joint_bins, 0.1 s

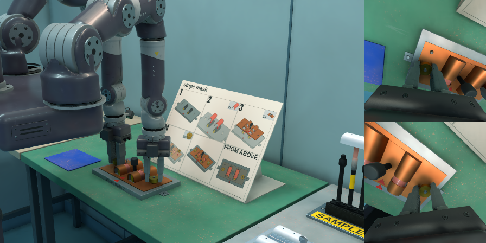R joints -29 68 5 107 42 1 115, 358 -19 40, -1 0 -100, 79 -61 -1, 27. L joints -4 32 69 79 -60 0 -98, 333 168 38, 1 -1 -100, 30 -95 1, 27. Torso joints 836. Base. Camera -299 -1087 595, 55 78 -29, 82 -58 0

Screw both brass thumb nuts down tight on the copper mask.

129 113 157 112 129 130 126 58 128 128 128 128 128 128 128 58 128 128 128 128
